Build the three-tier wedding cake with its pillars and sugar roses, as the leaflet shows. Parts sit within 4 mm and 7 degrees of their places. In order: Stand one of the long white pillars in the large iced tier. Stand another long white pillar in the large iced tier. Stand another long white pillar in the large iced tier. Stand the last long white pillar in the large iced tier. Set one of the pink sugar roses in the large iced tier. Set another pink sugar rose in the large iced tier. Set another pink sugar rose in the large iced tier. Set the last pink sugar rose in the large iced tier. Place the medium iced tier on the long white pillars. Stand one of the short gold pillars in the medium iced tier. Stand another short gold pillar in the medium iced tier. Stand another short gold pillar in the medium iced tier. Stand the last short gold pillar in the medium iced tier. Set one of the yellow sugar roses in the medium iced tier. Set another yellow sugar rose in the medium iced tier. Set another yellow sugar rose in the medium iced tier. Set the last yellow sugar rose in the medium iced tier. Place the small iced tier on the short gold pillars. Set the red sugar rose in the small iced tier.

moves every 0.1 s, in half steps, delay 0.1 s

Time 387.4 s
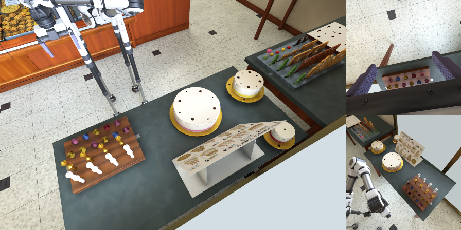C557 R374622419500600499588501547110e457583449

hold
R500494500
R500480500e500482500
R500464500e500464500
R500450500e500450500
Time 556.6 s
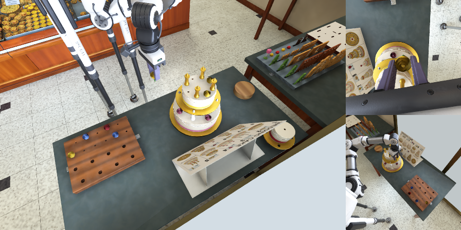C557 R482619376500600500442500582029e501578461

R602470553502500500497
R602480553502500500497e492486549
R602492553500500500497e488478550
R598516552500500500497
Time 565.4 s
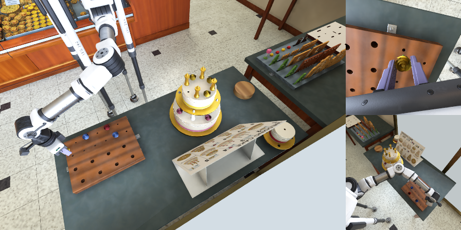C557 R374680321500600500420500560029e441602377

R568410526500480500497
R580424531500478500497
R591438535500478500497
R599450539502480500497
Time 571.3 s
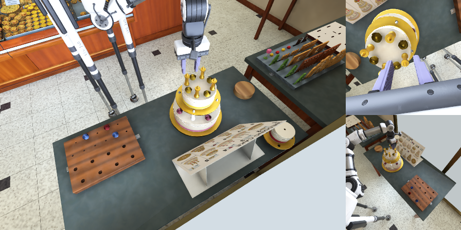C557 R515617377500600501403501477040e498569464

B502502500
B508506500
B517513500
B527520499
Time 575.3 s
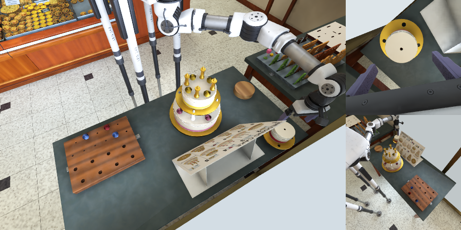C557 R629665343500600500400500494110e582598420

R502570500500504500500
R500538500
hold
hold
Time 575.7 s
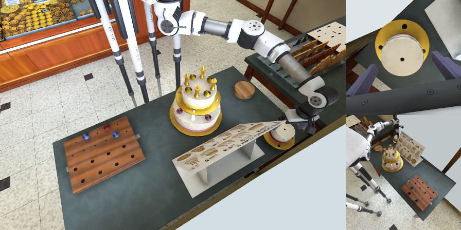C557 R629677343500600500400500497110e581606418

hold
hold
R504520501500502500500
R506542500500504500497
R504560501500504500500
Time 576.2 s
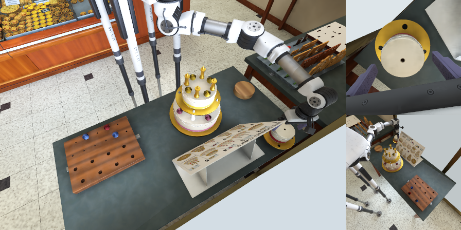C557 R630679343500600500400500498110e581607418

R502558500500502500497
R500548500500500500497
R500532498
R500516500500500500497
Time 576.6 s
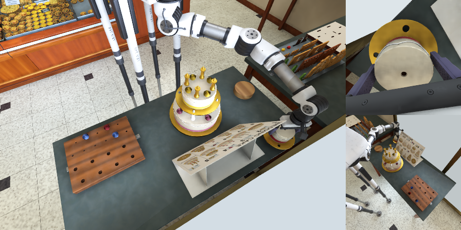C557 R630690343500600500400500499104e580613416

hold
R500500500500500500497
R500500500
R500500500500500500497
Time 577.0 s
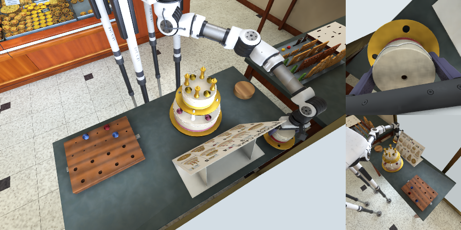C557 R630691343500600500400500499098e580614415

hold
R500500500500500500497
hold
R500500500500500500497
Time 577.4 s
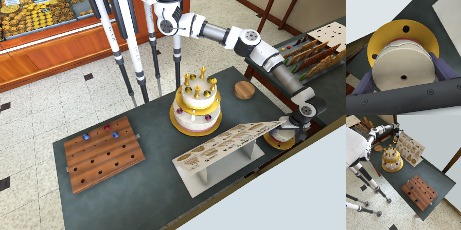C557 R630691343500600500400500499091e580614415

hold
R500500500500500500497
hold
R500500500500500500497
R500496500500500500497
R500478500500500500497
R500452502500500500497
R497418505500500500497
R491394513498500500497
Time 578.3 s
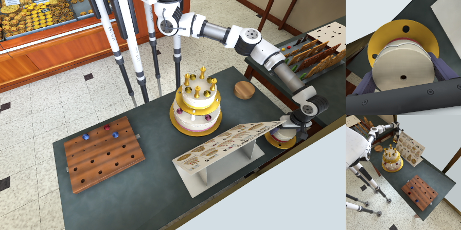C557 R630687343500600501400500499091e580612416

R481386523498500500497
R476388535500500500497
R468394543500500500497
R459398551500498500497
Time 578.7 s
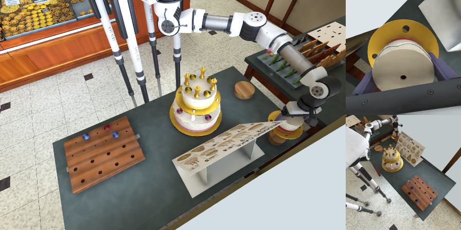C557 R627666347500600500400500499090e584600426

R454406561500498500497
R449414567500500502497
R444422572500500502497
R441428577500500502497
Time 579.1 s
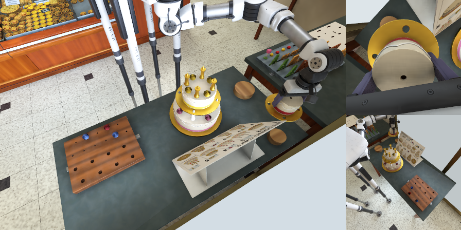C557 R618647359501600500400501498090e585587443

R440432579500500500497
R436434580500500500497
R430434575500498502497
R424436569500498502497
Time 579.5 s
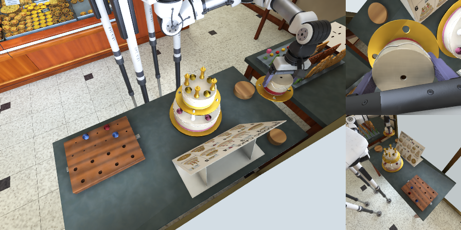C557 R605634375501600500400501498090e581578462

R413440557500500502497
R405444547500500502497
R396450530500500502497e481488540
R391454517498500500497e492504525
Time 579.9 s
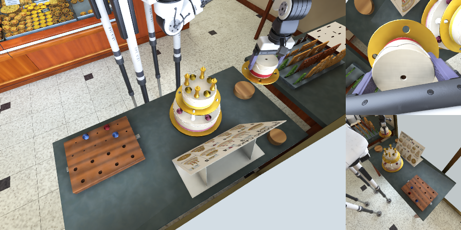C557 R588622387501600500400501498090e575570476

R387462502498500500497e495496505
R385466492500500502497
R383472484500500502497e505484470
R382476480500500502497e514496459
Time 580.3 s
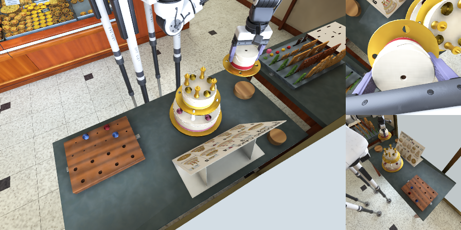C557 R566615389501600500400501498090e573567478

R381484478499500502497e516496449
R381494478e519502435
R389516478500500500497e520504431
R404536481500498500497e521514429
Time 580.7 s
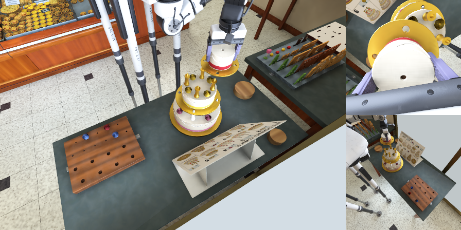C557 R543612386500600500400500498090e576566469

R437548487500498502497e523530443
R467546494499500502497e520536466
R489528499499500502497e511526487
R496508499498500500497e503508497
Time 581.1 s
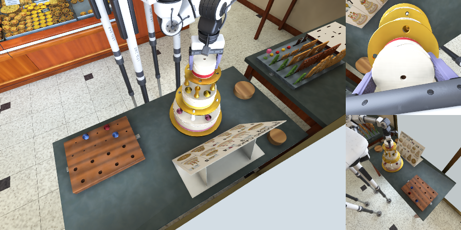C557 R529621384500600501400500497090e580571457

R500498498500500500497
hold
hold
R499508502
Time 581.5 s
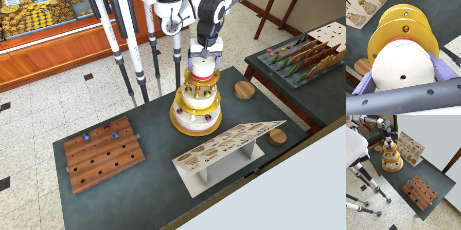C557 R528622383500600500400500497090e580572457

R497516503500498500500
R499522502
R500522500
R500522500
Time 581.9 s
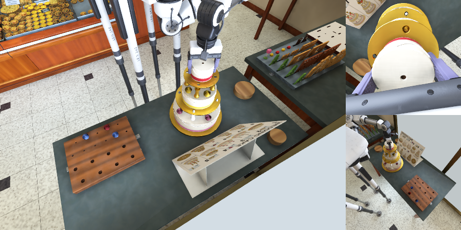C557 R528625384500600500400500496090e580573457

R500518500
R500514500
R500512500500500500518
hold
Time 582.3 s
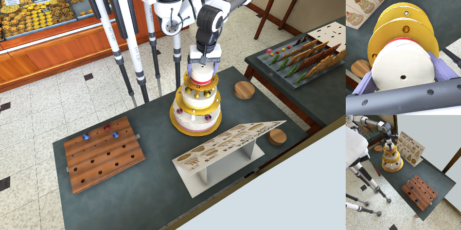C557 R528629384500600500400500496090e581574457

R500506500
hold
hold
hold
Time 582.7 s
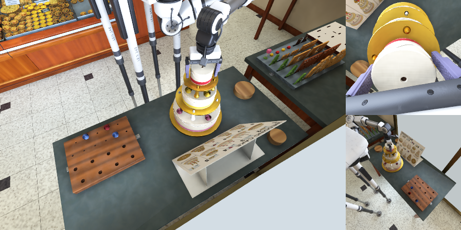C557 R528630384500600500400500496108e581575457

hold
R500474500
R500444500498500500460
R500412500498498500460
R495400495500498500460
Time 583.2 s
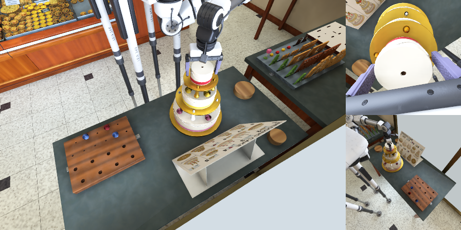C557 R528625384500600500400500496108e580573457

R479406474
R463432452e482454430
R444480434502500500460e494484394
R433526430500498500461e503522373
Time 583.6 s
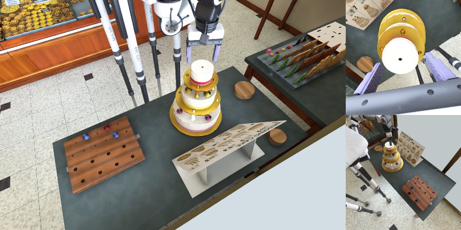C557 R524607379500600500400500495079e577563451

R421556441e499534374
R413564456e488524387
R406564470e482532389
R403562477e476528395
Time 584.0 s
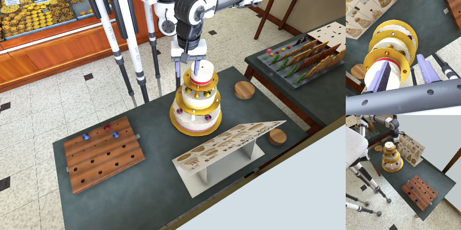C557 R509615367500600500400500494048e576567427

R402564481500498500500e463512402
R405564485e457516402
R402562490e453536396
R403562491498500500500e446534400
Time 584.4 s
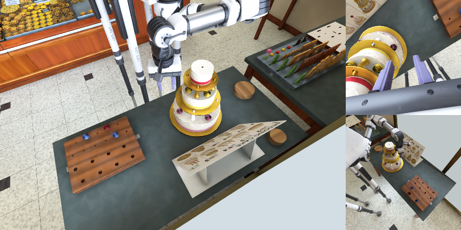C557 R490628364501600501400501493040e569571406

R403564491
R403562491498498500500
R401562492
R403562491
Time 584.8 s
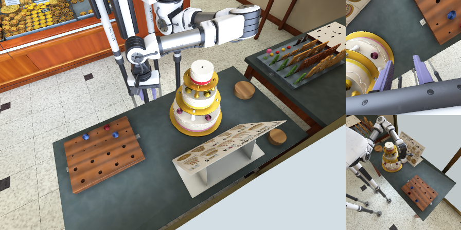C557 R470641362500600500400500493040e556576386

R403562493
R403562493
R402562494498498500500
R403564491
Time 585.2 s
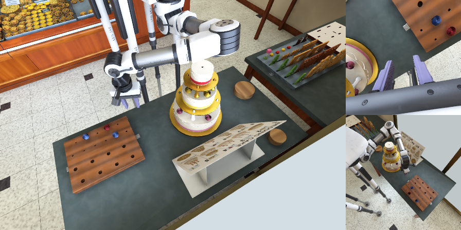C557 R450653361500600500400500492040e539580372

R403564491
R405566493
R408568494500498500500
R410570494
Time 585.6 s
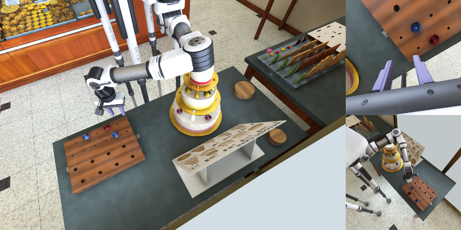C557 R431666359500600500400500492040e518588362

R414574493
R422576495
R443570496
R466558496
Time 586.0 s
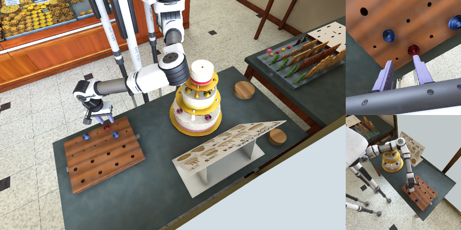C557 R413681358501600501400501491040e499598358

R485532498
R496512499
hold
hold
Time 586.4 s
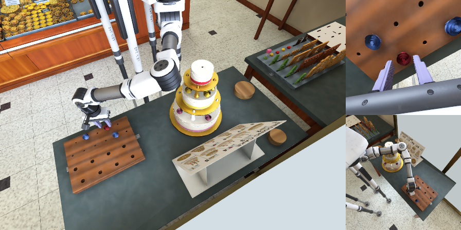C557 R408689358500600500400500491040e494603357

R500516502500500500497
R499530504500500500497
R499536504
R500528502
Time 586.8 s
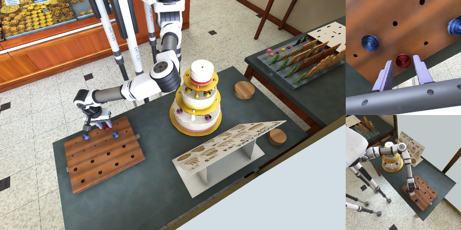C557 R408693358500600500400500491040e494604357

R500516500498500500497
R500506500
R500500500500500500497
hold
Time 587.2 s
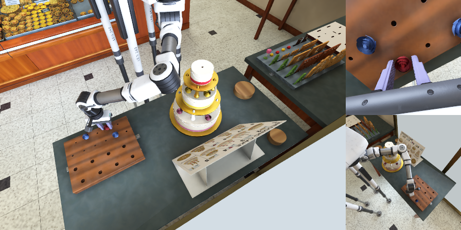C557 R408696358500600500400500491031e493606357

R500500500500500500497
hold
R500500500500500500497
hold
R500500500500500500497
R500496500500500500497
R500474500500500500497
R502444500500500500497
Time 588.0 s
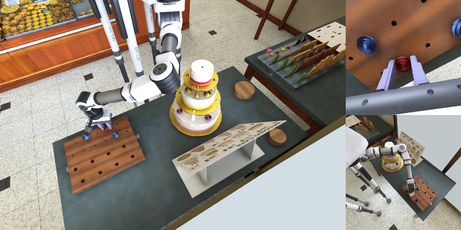C557 R408695358500600500400500491029e493606357

R510412499500500500497
R523394500500500500497
R542390502500500500497
R557396504502500500497
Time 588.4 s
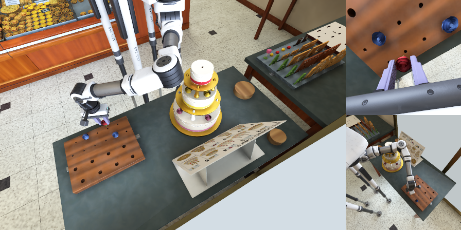C557 R411680358500600500400500491029e497597358

R571406505502498500497e582450516
R582414506502498500497
R590422506500500500497
R596428505500500500497
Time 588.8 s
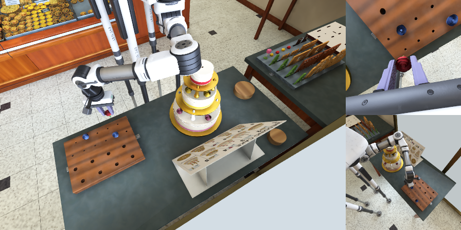C557 R424660359500600500401500490029e513586361

R600434506502500500497
R603436507502500500497
R605438507502500500497
R605442507500500500497
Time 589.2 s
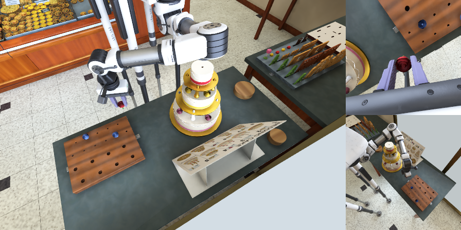C557 R444646361500600500400500490029e534578370

R605442507500500500497e596490571
R605442509502500500497
R607442506502500500497
R607442506502500500497
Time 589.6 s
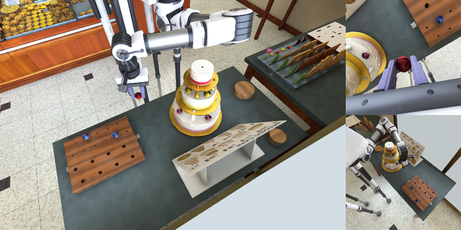C557 R465634362499600499400499490029e553575384

R605442509502500500497
R605442509502500500497
R604442511500500500497e556510585
R605442515500500500497e550514584
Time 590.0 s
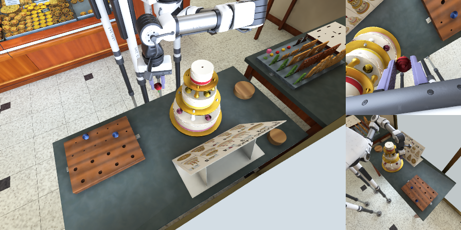C557 R487623364500600500400500490029e568574402

R604442519500500500497e543506588
R603442526502500500497e532480603
R598442537502500500497e527478607
R593444551500500500497e519476615
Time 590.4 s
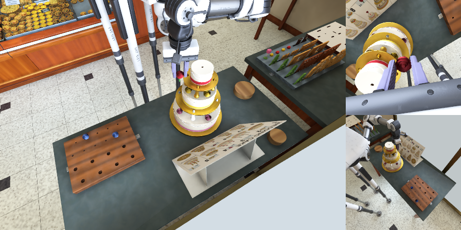C557 R510609368499600500400499490029e578574426

R583454568500500500497e514484622
R570472579500500498497e505486627
R545504565502500500497e499492603
R526530537e500504566
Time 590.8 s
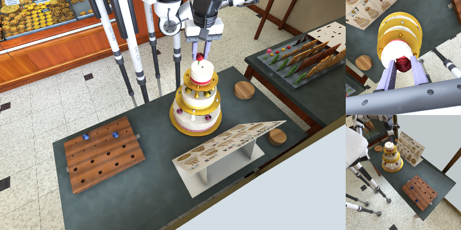C557 R525602380500600499400500490029e580572445

R512530514
R503516503
hold
hold
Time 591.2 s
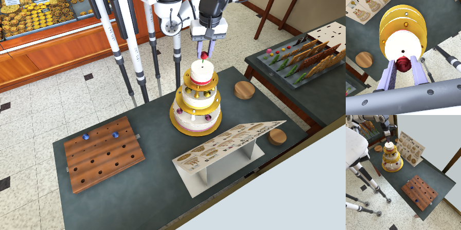C557 R528606385499600500400499490029e580572454

R500500498498500500497
R501500498498500500497
R500500500500500500497
R502506500500500498497
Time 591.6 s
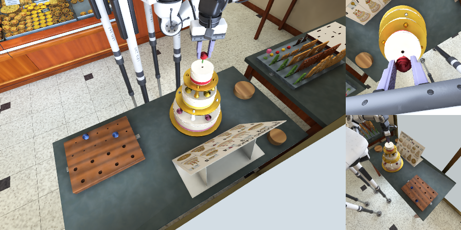C557 R528606385499600500400499490029e581573454

R501518496500500498497
R502526493500500498497
R501528496500500498497
R500528500500500498497
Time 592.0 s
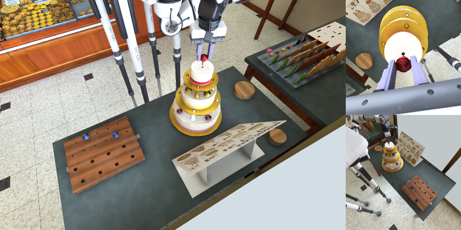C557 R528609384500600499400500490029e581574454

R500526500500500500497
R502524500500500500497
R502522500500500500497
R500514500500500500511
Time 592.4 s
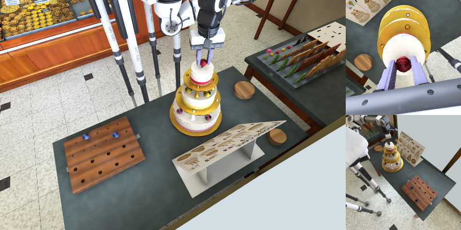C557 R528615384501600499400501490029e582576454

R500506500
hold
hold
hold
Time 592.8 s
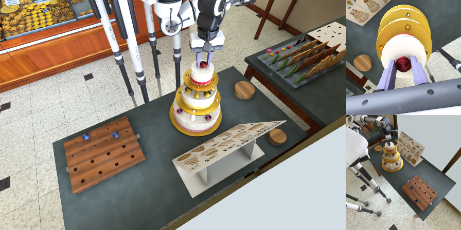C557 R529617384501600499400501490036e582577454

hold
hold
hold
R500480500500500500530
R500458506
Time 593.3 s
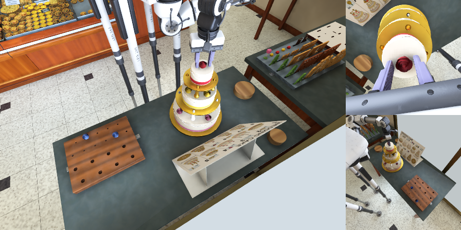C557 R529616384501600499400501490040e582577454

R506448533
R515452568e485486578
R520470596e475492620
R522488610e458496645
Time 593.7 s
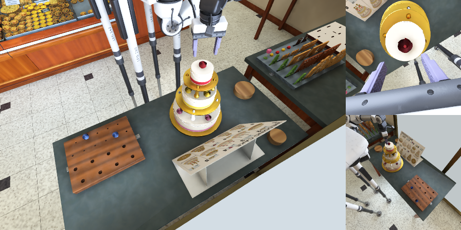C557 R531607392501600499400501490070e580574461

R522498612500500500500e444506654
R521500608e428506654
R517500591e425504628
R512500565e435500593
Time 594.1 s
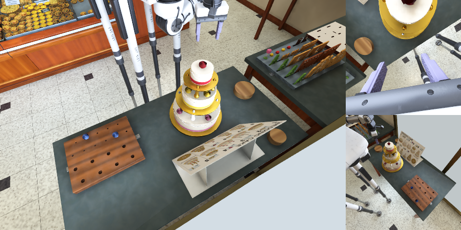C557 R535606414501600499401501490070e570574491

R506500533e463500551
R503502512e484496518
hold
hold
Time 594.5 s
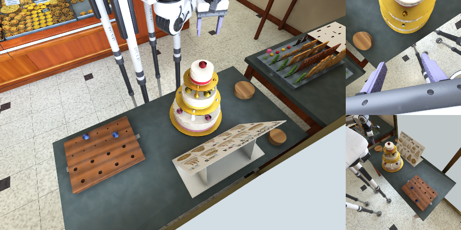C557 R536606420501600499401501490070e561574504

hold
hold
hold
hold
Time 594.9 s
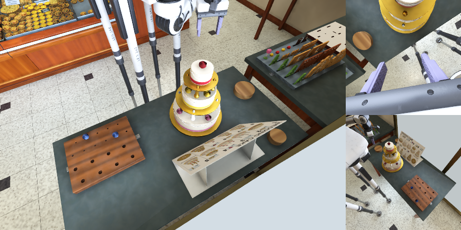C557 R536606420501600499401501490070e561574504

hold
hold
hold
